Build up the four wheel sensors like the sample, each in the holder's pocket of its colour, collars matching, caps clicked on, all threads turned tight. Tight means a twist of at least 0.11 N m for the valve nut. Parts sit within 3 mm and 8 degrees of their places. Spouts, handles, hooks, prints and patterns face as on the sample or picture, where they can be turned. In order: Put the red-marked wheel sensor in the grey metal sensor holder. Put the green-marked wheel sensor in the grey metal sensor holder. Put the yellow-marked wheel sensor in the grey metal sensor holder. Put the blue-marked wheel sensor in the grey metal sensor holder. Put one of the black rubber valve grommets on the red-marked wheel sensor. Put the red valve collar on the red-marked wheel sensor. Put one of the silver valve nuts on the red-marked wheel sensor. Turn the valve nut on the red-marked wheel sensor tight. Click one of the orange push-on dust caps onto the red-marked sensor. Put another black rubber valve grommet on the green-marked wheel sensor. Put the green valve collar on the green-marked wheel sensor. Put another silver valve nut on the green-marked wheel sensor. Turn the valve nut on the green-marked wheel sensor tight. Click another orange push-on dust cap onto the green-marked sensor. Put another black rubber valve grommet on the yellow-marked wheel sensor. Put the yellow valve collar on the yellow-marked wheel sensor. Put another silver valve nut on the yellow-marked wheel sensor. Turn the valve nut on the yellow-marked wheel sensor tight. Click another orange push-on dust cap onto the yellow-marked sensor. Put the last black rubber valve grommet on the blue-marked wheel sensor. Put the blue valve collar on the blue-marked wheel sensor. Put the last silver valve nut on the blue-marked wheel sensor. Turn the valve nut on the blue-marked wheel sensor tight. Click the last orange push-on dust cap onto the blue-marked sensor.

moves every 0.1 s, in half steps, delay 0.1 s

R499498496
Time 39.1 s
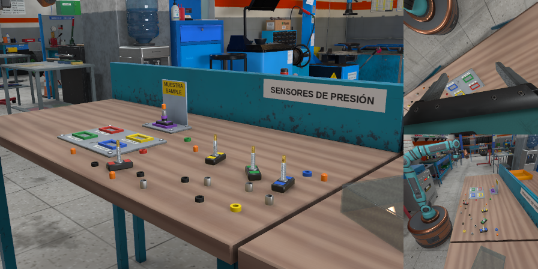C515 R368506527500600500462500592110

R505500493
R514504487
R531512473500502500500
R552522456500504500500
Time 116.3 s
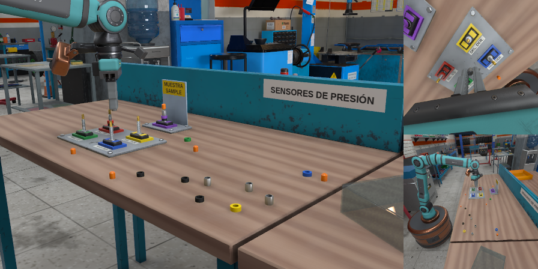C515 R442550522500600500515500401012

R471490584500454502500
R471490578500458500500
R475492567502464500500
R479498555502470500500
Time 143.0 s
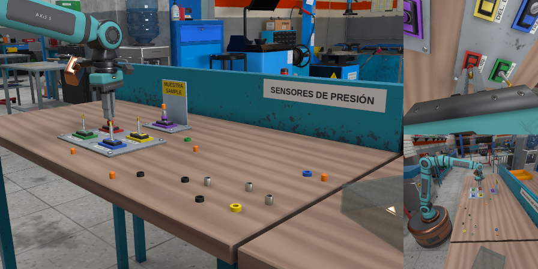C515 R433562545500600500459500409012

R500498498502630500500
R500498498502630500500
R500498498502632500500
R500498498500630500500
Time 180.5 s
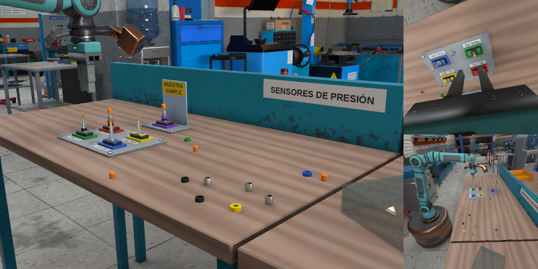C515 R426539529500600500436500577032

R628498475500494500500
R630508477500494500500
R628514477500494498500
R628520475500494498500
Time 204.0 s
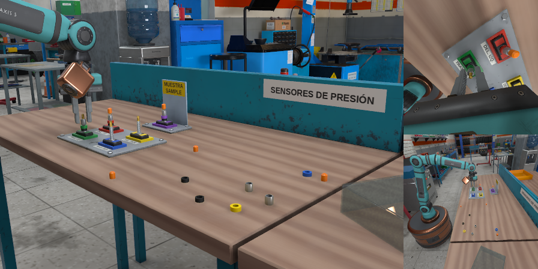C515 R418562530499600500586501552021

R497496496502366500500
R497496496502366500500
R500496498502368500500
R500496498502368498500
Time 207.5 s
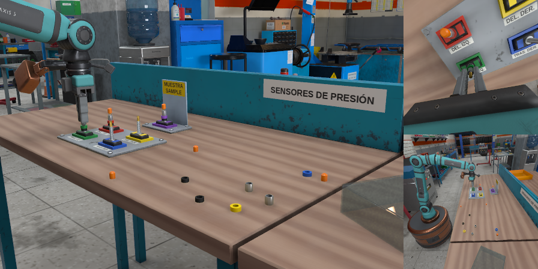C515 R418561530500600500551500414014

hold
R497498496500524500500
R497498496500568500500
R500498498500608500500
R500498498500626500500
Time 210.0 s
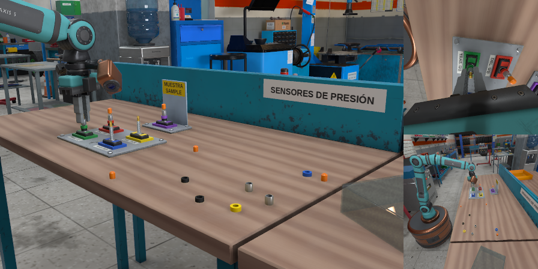C515 R418562530500600500553500585014

R499498496500634500500
R500498498500632500500
R500498498500632500500
R498498498500634500500
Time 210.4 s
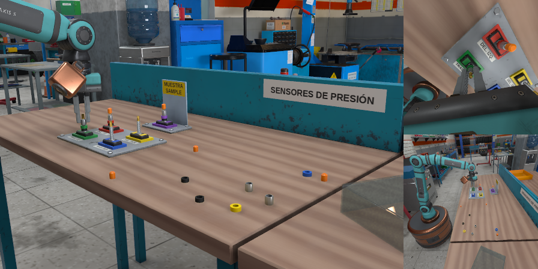C515 R418562530500600500596500529014

R500500498500610502500
R500500498500566502500
hold
hold
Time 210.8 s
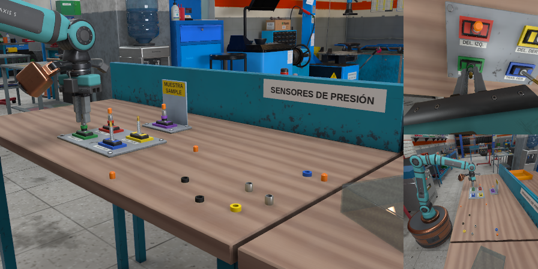C515 R418562530500600500590500456014

hold
hold
R497498496500498500510
R497498496500498500508
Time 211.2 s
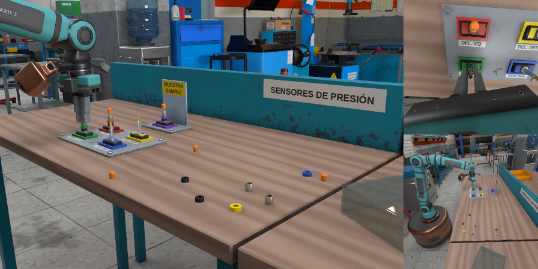C515 R418562530499600500587500451018

hold
R500496498
R500498498502476500500
R500498498502432500500
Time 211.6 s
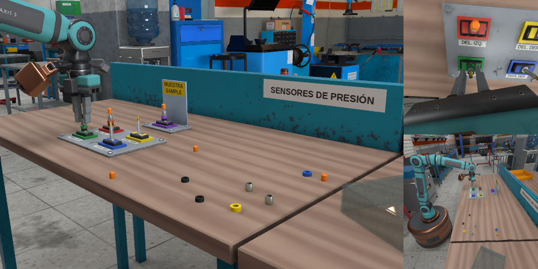C515 R418562530499600500588500452022

R500496498500392500500
R500496498500372498500
R500498498500368498500
R497498496502368500500
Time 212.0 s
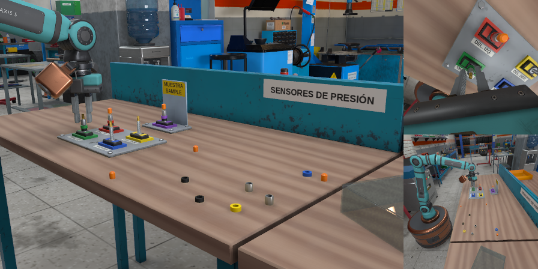C515 R418562530500600500599500513022

R497496496500366500500
R500496498500366500500
R500496498500366498500
R500498498502368500500
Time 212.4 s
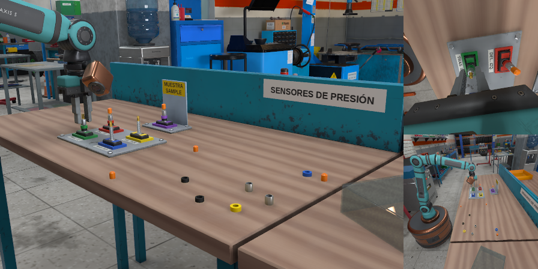C515 R418562530499600499558501582022

R498496498502368500500
R500496498502366500500
R500496498502366500500
R499498496502366500500
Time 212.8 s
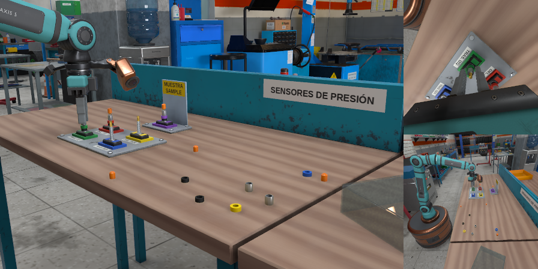C515 R418562530499600500480500598022

R499498496502368500500
R499496496502368500500
R500496498502368500500
R500496498500366500500
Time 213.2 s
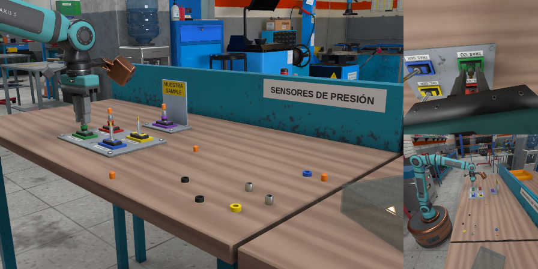C515 R418562530500600500420500560022

R498498498500366500500
R498498498500366500500
R500498498502366500500
R500496498500366502500
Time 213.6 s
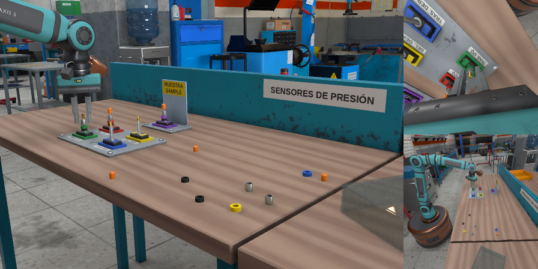C515 R418562530500600500404500472022

R500496498500368502500
R500496498500368500500
R500498498500368500500
R500496498500366500500
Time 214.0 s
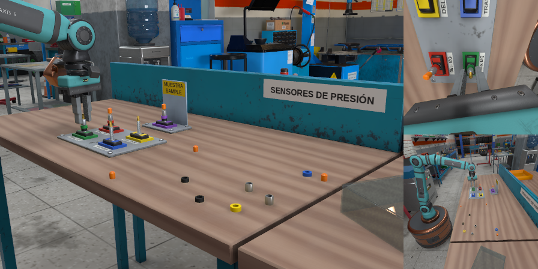C515 R418562530500600500455500411022

R500498498500366500500
R500498498500366500500
R497498496498392500500
R498496498498436500500
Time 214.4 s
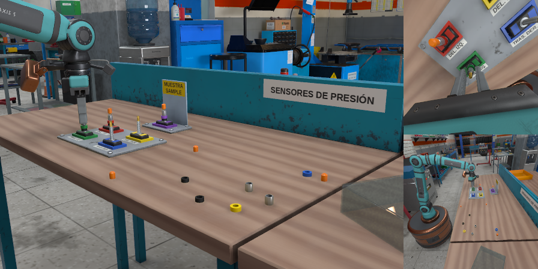C515 R418562530500600501535501406022

hold
R500496498
R499498496500500500500
hold
hold
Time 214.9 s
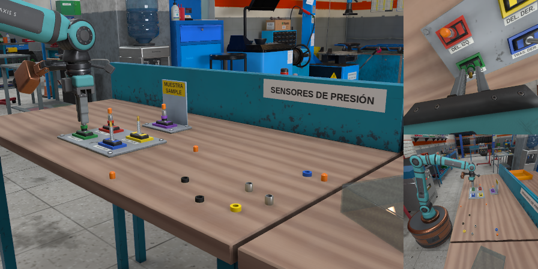C515 R418562530500600500551500414022

R500496498500500500478
hold
hold
hold
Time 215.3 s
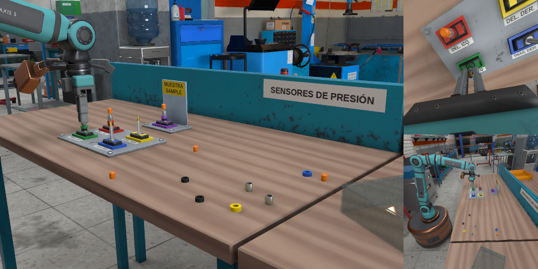C515 R418562530500600500551500414012

R498498498500524500500
R498498498500568500500
R500498498500608500500
R500498498502628500500
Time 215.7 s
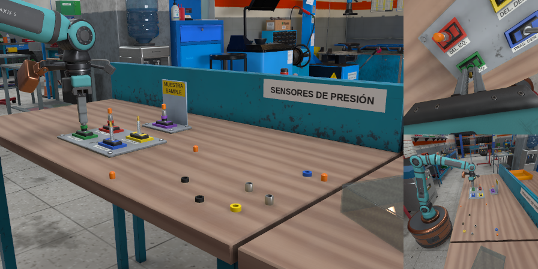C515 R418562530500600499530499405012

R500498498502632500500
R500498498502634500500
R500498498500634500500
R499498496500634500500
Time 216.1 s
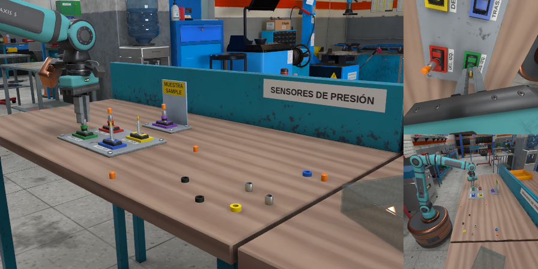C515 R418562530500600500451500413012

R499498496500632498500
R499498496502632498500
R500498498500632498500
R500498498500634500500
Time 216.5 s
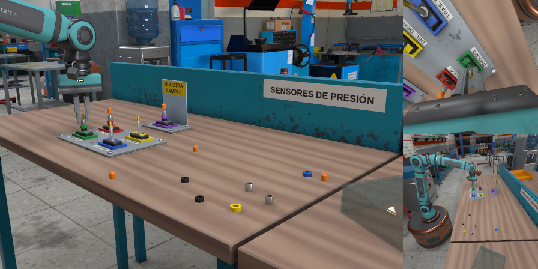C515 R418562530500600500403500476012

R500498498500634500500
R497498496500634498500
R497498496500632498500
R498498498500632498500
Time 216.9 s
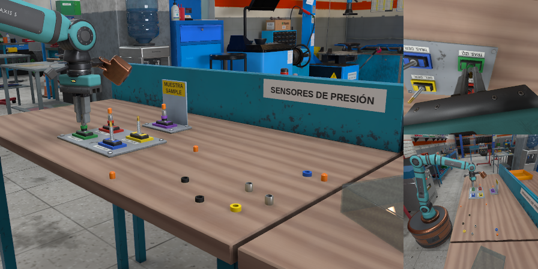C515 R418562530499600500412499547012

R498498498500634500500
R498498498500634500500
R500498498500634500500
R500498498498632500500
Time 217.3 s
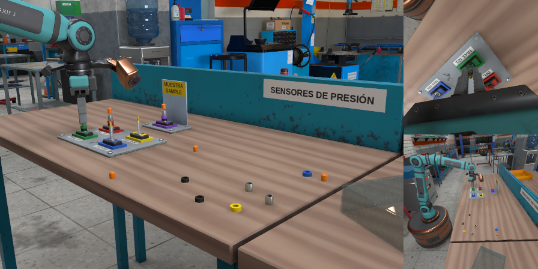C515 R418562530500600501484499599012

R500498498498632502500
R500498498500634500500
R500498498500634500500
R498498498500634500500
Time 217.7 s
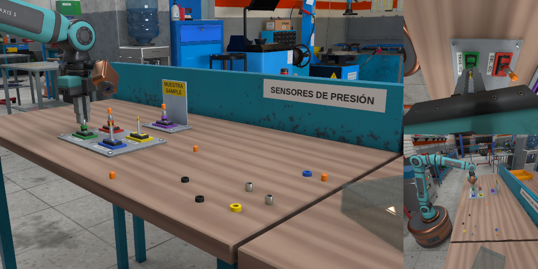C515 R418562530500600500553500585012

R498498498500632502500
R500498498500632502500
R500498498500634502500
R500498498500634502500
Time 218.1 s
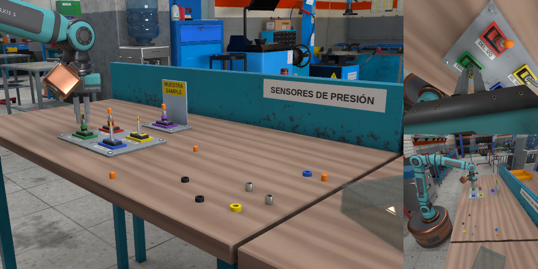C515 R418562530500600500600500509012

R500498498500610500500
R500498498500564500500
hold
hold
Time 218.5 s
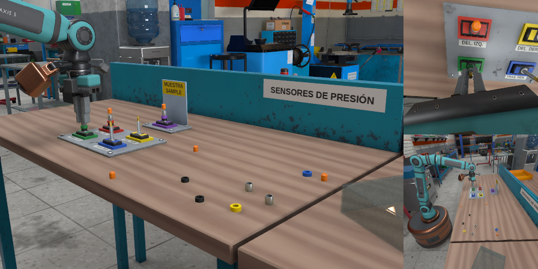C515 R418562530500600500588500452012

hold
R497498496502500500510
R497498496500500500509
hold
R500498498500500500500
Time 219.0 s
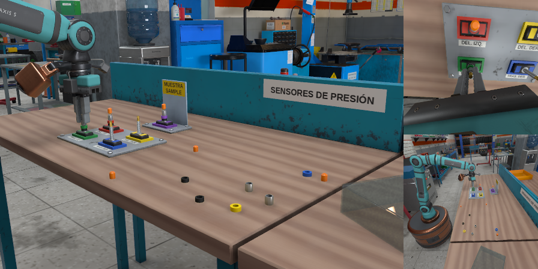C515 R418562530500600500587500452012

hold
R500498498
R500498498500494500500
R500498498500456500500
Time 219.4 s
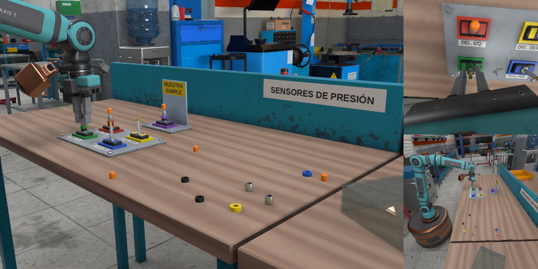C515 R418562530500600500587500451021

R500496498500412500500
R498496498500382500500
R498496498500372500500
R498498498500370500500
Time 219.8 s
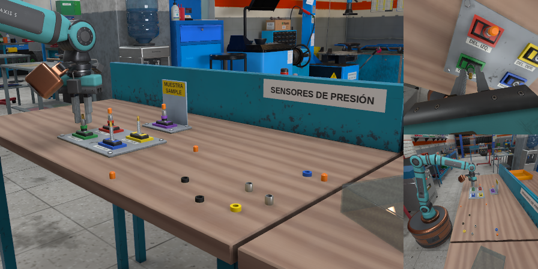C515 R418562530500600500600500492021

R500498498502370500500
R500496498502370500500
R499496496502370500500
R499496496500368498500
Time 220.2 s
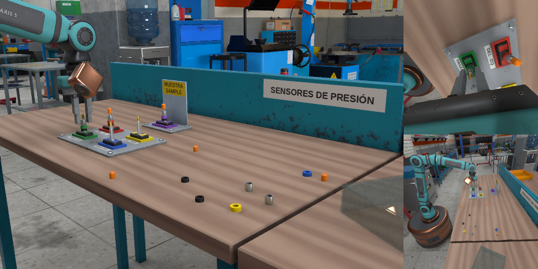C515 R418562530499600500575501566021

R499498496500368498500
R500496498502370498500
R498496498502370500500
R498496498502370500500
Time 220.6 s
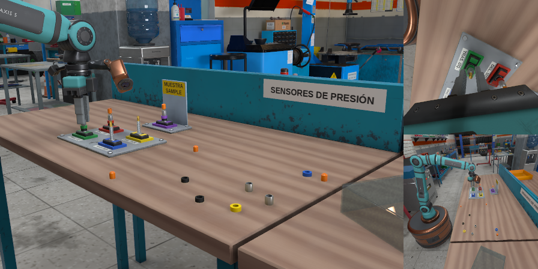C515 R418562530500600499504501600021

R500498498500370500500
R500498498500370500500
R500496498500370500500
R500496498502370500500
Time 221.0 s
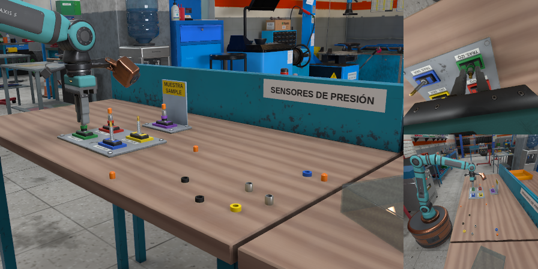C515 R418562530500600499431501572021

R499496496502370502500
R499498496502370502500
R500498498500370500500
R500496498500368500500
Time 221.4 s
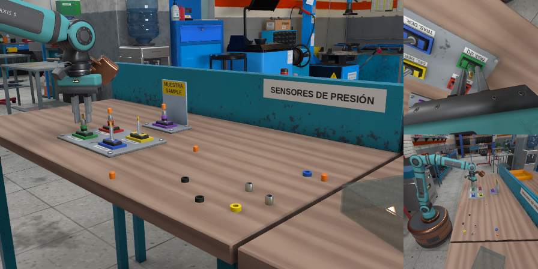C515 R418562530500600500401500511021

R498496498500368500500
R500496498500370502500
R500498498500370502500
R500498498500370500500
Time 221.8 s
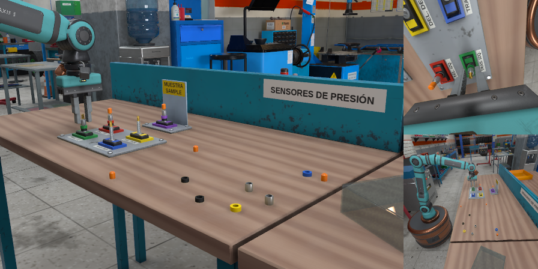C515 R418562530500600500431500428021

R500498498500376500500
R498496498500414500500
hold
hold
